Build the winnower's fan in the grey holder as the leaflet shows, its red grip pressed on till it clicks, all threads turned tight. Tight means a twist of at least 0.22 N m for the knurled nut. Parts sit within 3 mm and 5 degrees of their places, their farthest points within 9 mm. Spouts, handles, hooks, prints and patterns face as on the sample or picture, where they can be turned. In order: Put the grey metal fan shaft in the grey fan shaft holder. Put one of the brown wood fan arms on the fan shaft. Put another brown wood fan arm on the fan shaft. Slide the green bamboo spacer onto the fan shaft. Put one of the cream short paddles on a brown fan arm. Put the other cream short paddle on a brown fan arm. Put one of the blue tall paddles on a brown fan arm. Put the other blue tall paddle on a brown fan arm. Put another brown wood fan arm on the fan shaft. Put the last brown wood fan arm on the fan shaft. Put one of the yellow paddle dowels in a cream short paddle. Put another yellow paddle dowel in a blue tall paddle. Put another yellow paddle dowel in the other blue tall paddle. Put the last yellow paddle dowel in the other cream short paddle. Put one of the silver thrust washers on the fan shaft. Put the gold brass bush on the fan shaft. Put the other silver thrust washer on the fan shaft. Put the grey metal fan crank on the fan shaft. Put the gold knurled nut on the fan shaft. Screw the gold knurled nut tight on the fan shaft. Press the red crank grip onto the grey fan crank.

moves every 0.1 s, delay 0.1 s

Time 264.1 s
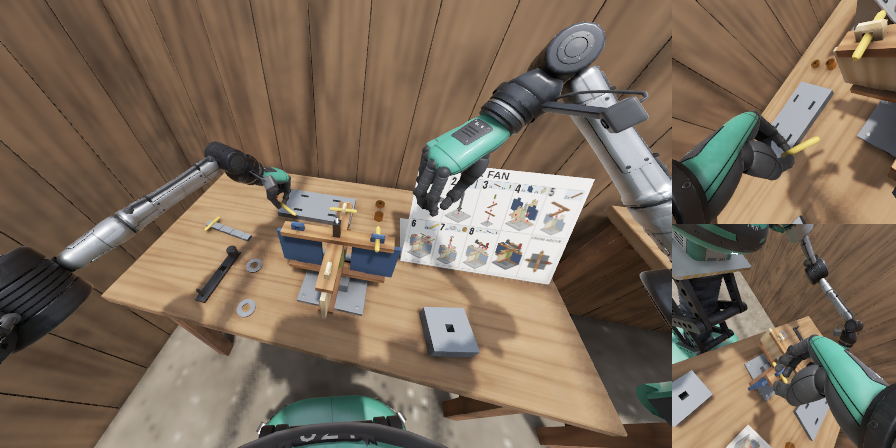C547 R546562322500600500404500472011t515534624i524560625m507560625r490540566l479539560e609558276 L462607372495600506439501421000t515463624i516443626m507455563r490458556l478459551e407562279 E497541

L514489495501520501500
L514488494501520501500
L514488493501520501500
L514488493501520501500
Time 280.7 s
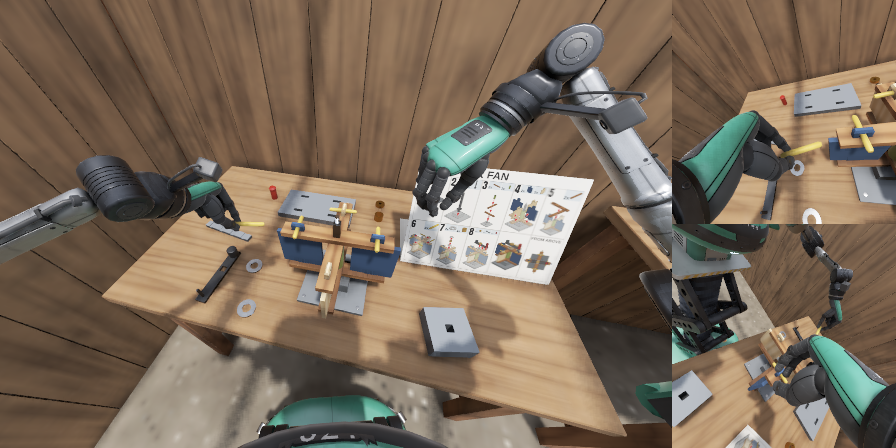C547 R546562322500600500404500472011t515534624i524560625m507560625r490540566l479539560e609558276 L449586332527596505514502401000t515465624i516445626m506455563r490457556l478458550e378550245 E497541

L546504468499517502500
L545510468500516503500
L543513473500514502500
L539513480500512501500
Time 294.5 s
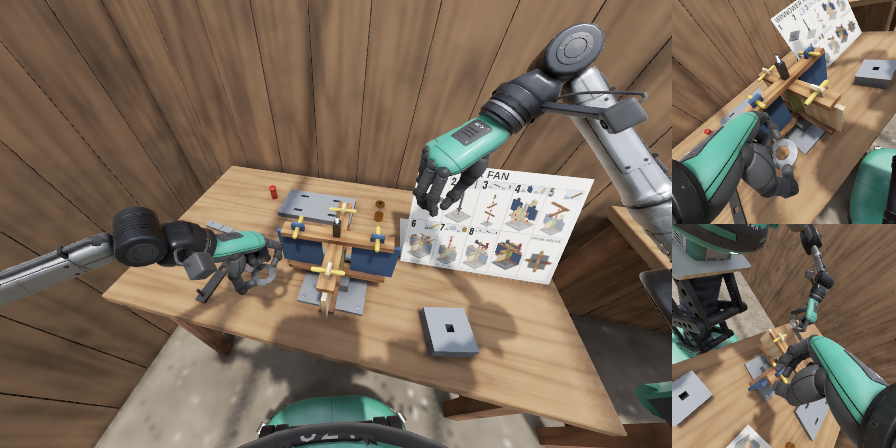C547 R546562322500600500404500472011t515534624i524560625m507560625r490540566l479539560e609558276 L467598308519597486444499417026t516481607i517425608m507455563r490457556l478458551e378550242 E497541

L533458520500488500500e523513547
L537464525500488500500m500500501r500500501l500500501
L541471529500488500500
L543477530500488500500t501497499l501500501
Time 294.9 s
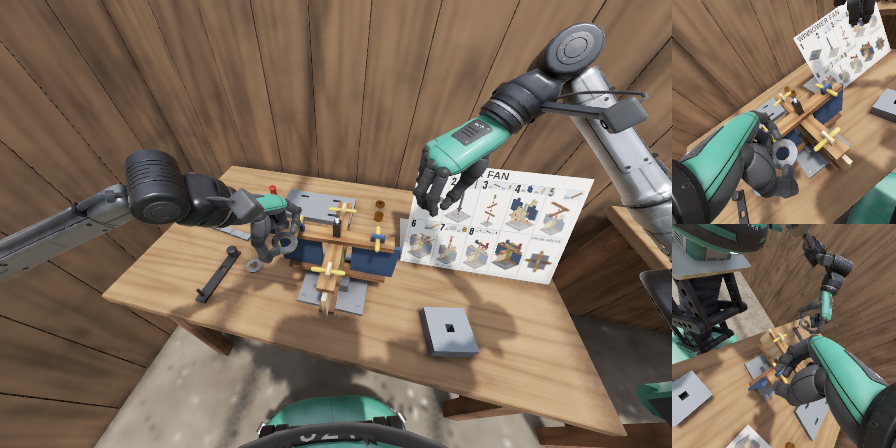C547 R546562322500600500404500472011t515534624i524560625m507560625r490540566l479539560e609558276 L480581316521597490459500409026t516481607i516425608m507455563r490457556l478458551e387555260 E497541

L543485530500490500500i501503499m500500501r500500501
L540492527500491500500
L531501521500493500500
L522508514501495500500
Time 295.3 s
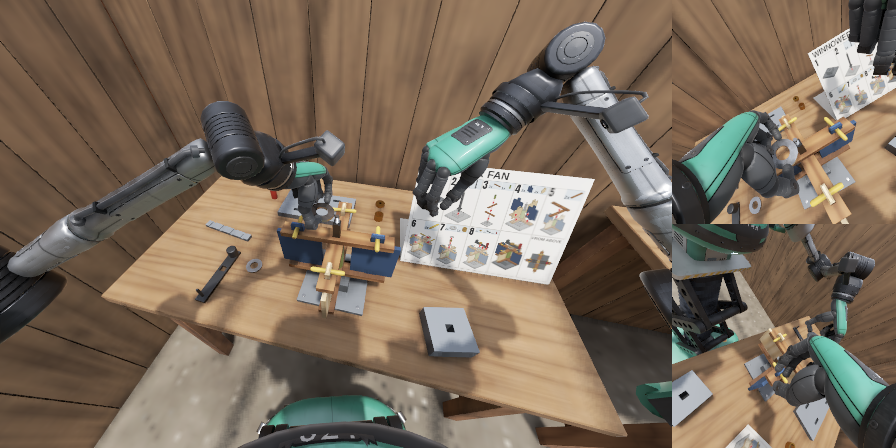C547 R546562322500600500404500472011t515534624i524560625m507560625r490540566l479539560e609558276 L497574328522597493473499404026t517481607i517425608m507455564r490458557l479458552e405557279 E497541

L511512508
L503511503
L500508500
hold
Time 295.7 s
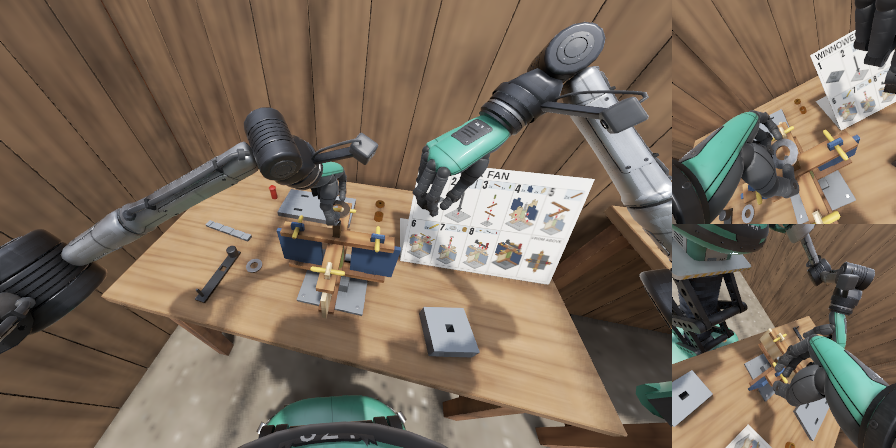C547 R546562322500600500404500472011t515534624i524560625m507560625r490540566l479539560e609558276 L503578333523597494477500403026t517481607i517425608m507455564r490457557l479458552e411559283 E497541

hold
hold
hold
L499501499500499498500
L498503499499499496500
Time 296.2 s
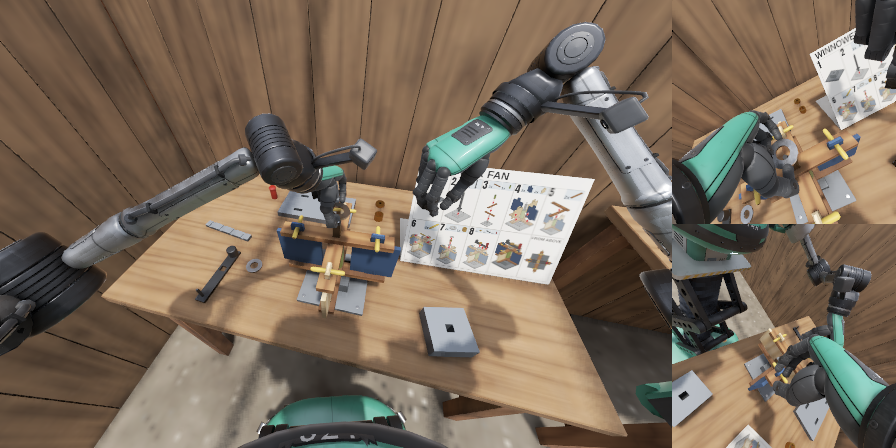C547 R546562322500600500404500472011t515534624i524560625m507560625r490540566l479539560e609558276 L503579333523597495477500403026t517481607i517425608m507455564r490457557l479458552e411560282 E497541

L498505499499500494500
L497506500499500493500
L498509500499500494500
L499511500
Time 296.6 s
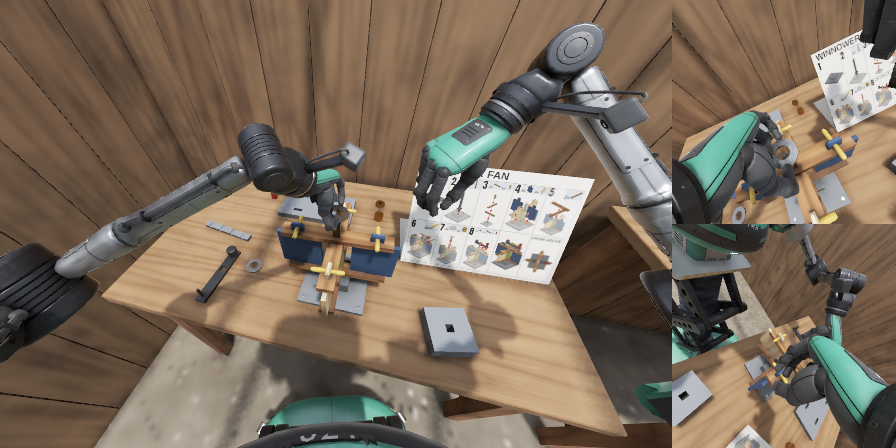C547 R546562322500600500404500472011t515534624i524560625m507560625r490540566l479539560e609558276 L503581332530595494478501402026t517481607i517425608m507455564r490457557l479458552e408562279 E497541

L500511500
L500509500
L500507500
L500505500
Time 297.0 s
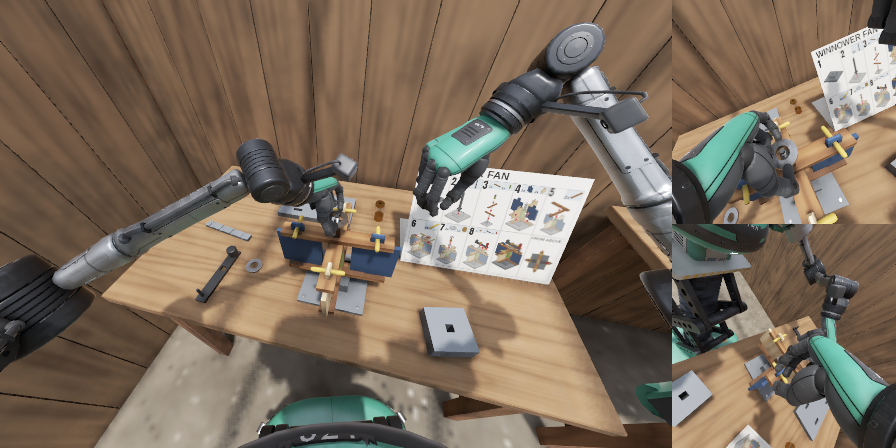C547 R546562322500600500404500472011t515534624i524560625m507560625r490540566l479539560e609558276 L502585332532594493478501402026t517481607i517425608m507455564r490457557l479458552e407564277 E497541

L500504500
L500505499
L500505499e498499499
L500504500
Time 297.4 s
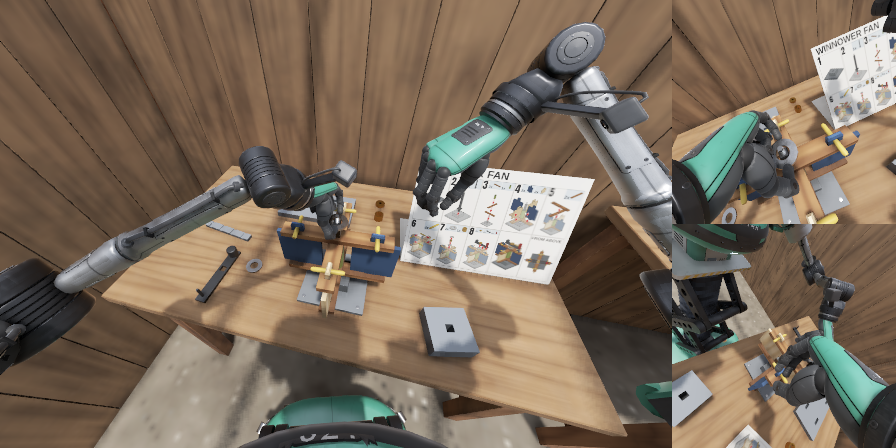C547 R546562322500600500404500472011t515534624i524560625m507560625r490540566l479539560e609558276 L502587332532594493478501402026t517481607i517425608m507455564r490457557l479458552e407565277 E497541

L500502500
L500502500
hold
hold
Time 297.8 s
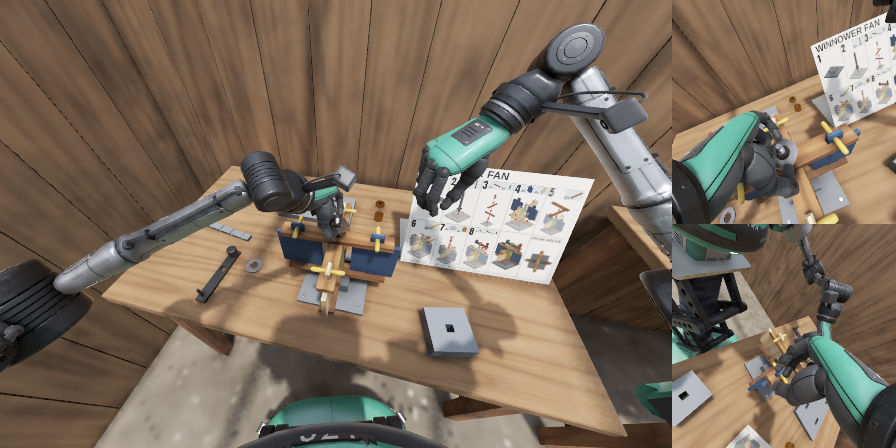C547 R546562322500600500404500472011t515534624i524560625m507560625r490540566l479539560e609558276 L503589332532594493478501402026t517481607i517425608m507455564r490457557l479458552e407565276 E497541

hold
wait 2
L499504500499500498500
L499509500499500496500
L499513500499500496500
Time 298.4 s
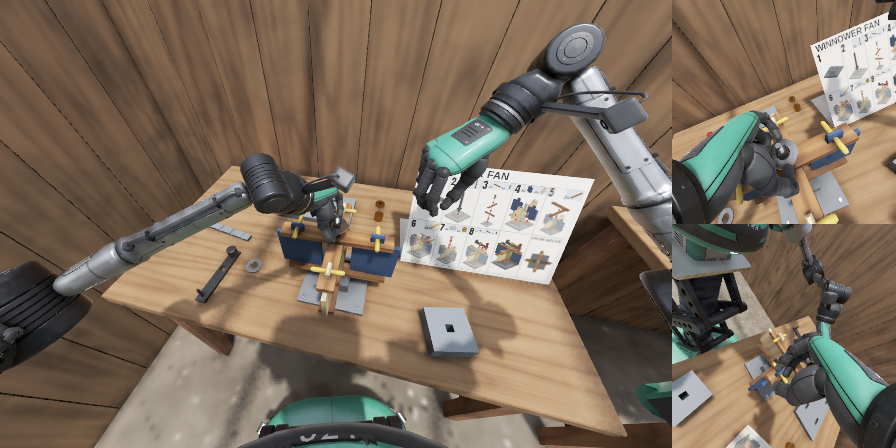C547 R546562322500600500404500472011t515534624i524560625m507560625r490540566l479539560e609558276 L502590332534594492478500402026t517481607i517425608m507455564r490457557l479458552e407566276 E497541

L500514500500500497500
L500513500
L500511499
L500506499
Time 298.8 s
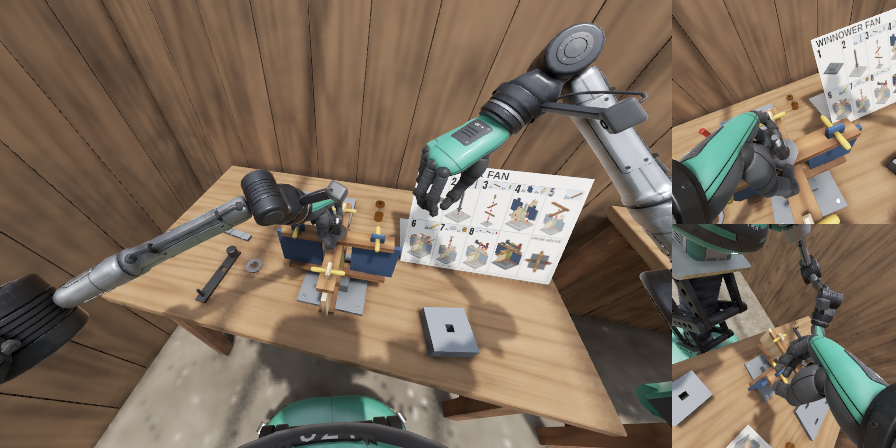C547 R546562322500600500404500472011t515534624i524560625m507560625r490540566l479539560e609558276 L503595332537592492478501403026t517481607i517425608m507455564r490457557l479458552e405568273 E497541

hold
Lt499496499i500504499m500500501l500501501
hold
Rt500497500i500503500m500504500 Lt499497499
R500503503500502500500t500491500i500509500m500509500 L500501500t500499500i500501500m500500499l500499499
R501508506500504500500t500486500i500514500m500514500e505496496 L500502500t500501500i500499500
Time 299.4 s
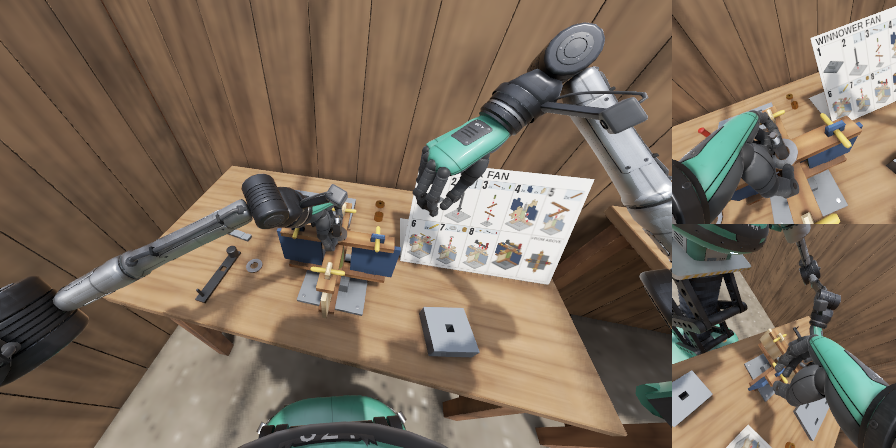C547 R546562322500600500404500472013t515533624i524561625m507560625r490540566l479539560e609558276 L503596332537592492478501403026t516481607i517425608m507455565r490458557l478459553e405569273 E497541

R504515510500508500500t500484500i500516500m500516500e511494490 L500501500t499502500
R506522512500512500500e512497487 L500499500t499502501i500497500
R507529515500515500500 L500495500t500503502i500497501
R505532517500518500500 L500490500t500504504i499495504m500500502r500501501l500500501
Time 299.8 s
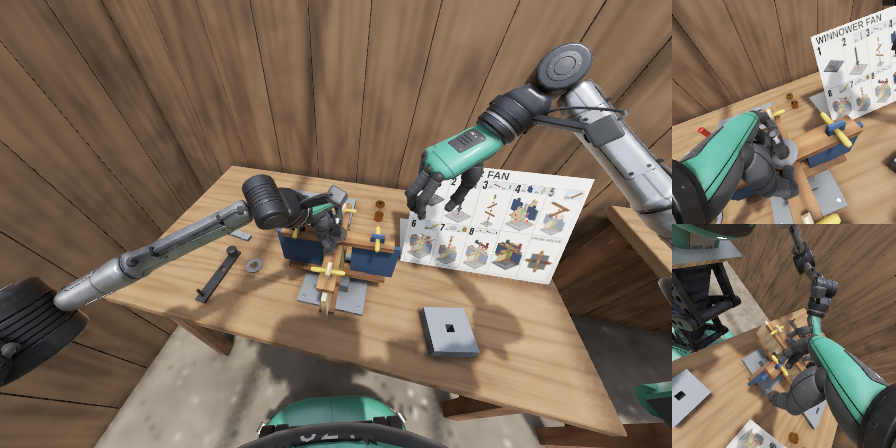C547 R547568326500600500402500483047t515516624i524578625m507578625r490540566l479539560e612556273 L502596332537593492478501402029t516483607i517424607m507455564r490458557l478458552e405569272 E497541

R501530521501519500500e501511490 L499481501t500504503m500501505r500500503l501502503
R496527522501520500500e497512495 L496472501i499498503m500500506r500500504l500501503
R491524524500520500500 L488465503t499501501m500500506r500501504l501502505
R489522524500520500500 L479462505m499501505r500500503
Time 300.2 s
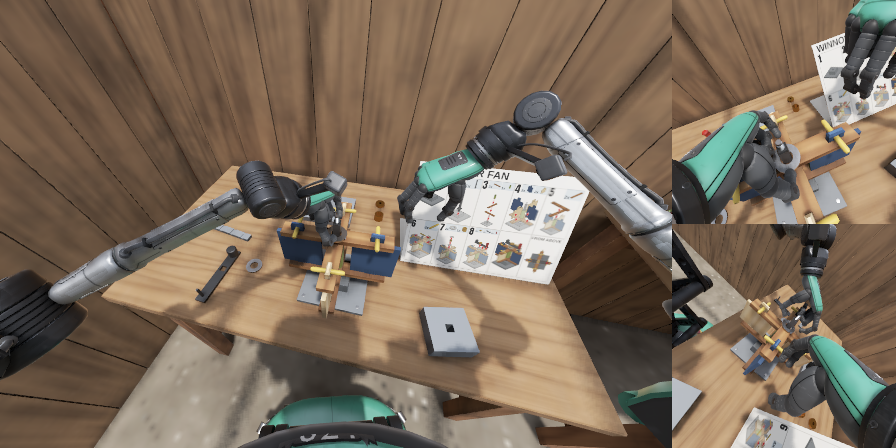C547 R548580334500600500400500509050t515515624i524580625m507580625r490540566l479539560e613560269 L502589332537593492478501402035t516487610i515419612m507456569r490458560l478460554e405566274 E497541

R488518525501520500500 L472459507r500500502l501501504
R487516525501520500500 L469458506m500500502r500500502l500500502e483477497
R487515525501520500500 L470458503e483477496
R487514525501520500500 L473456501r500501501
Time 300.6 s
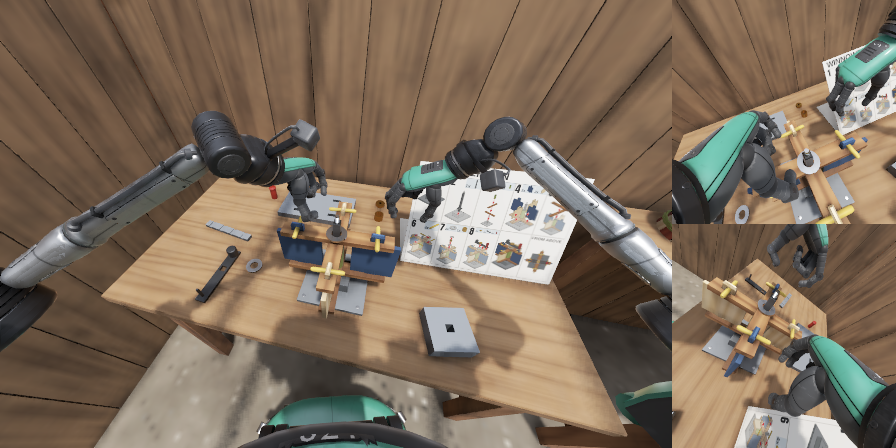C547 R544589344500600499407501536050t515515624i524580625m507580625r490540566l479539560e610564271 L492574335537593493478501402035t515488611i515419612m506457574r490458564l479461559e400559274 E497541

R487513525501520500500 L480453497r500501501
R487513526501520500500 L486451494
R488513526501520500500 L490451491r500501501
R488513525501520500500 L491452491
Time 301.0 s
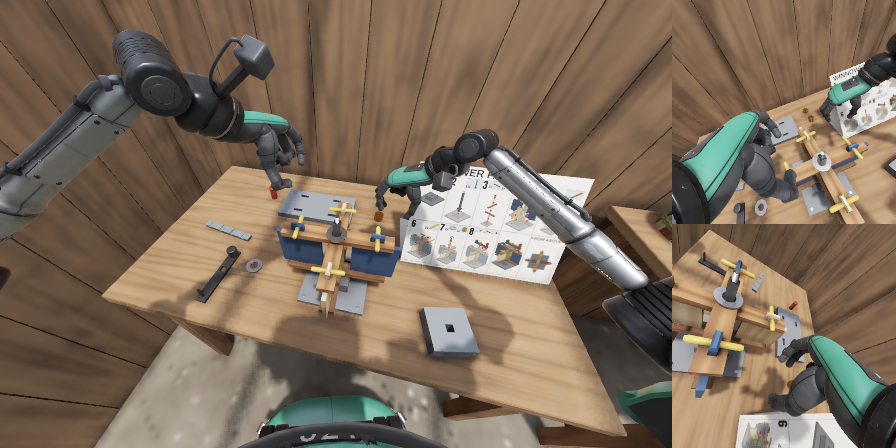C547 R539595354500600499421501561050t515515624i524580625m507580625r490540566l479539560e604567275 L483555334537593493478501402035t515487611i515419612m506456574r490459565l479461559e396550274 E497541

R489512525501520500500 L491458493
R490513526500520500500 L491467496
R491514527500520500500 L492478498
R491515527501520500500 L494486500
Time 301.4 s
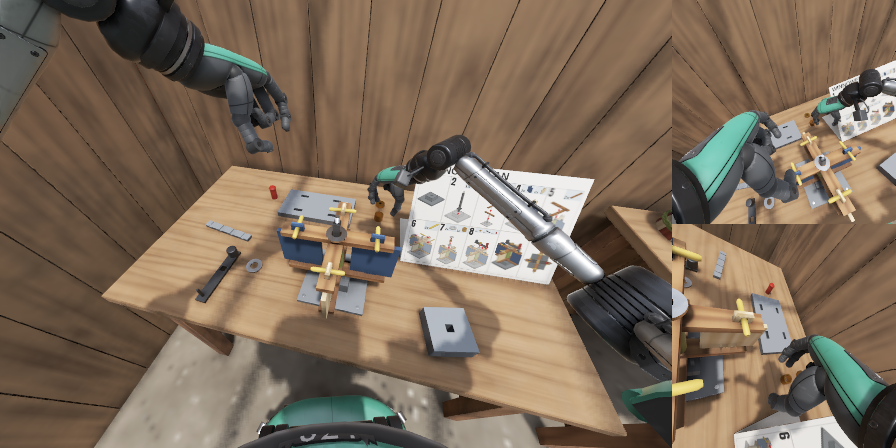C547 R535600365500600499441500580050t515515624i524580625m507580625r490540566l479539560e597570279 L479538331537593493478501402035t515487611i515419612m506456574r490460566l479461559e396543277 E497541

R493515527501520499500 L497493500
R494516527501520499500
R497517527501520500500
R499519527501520500500
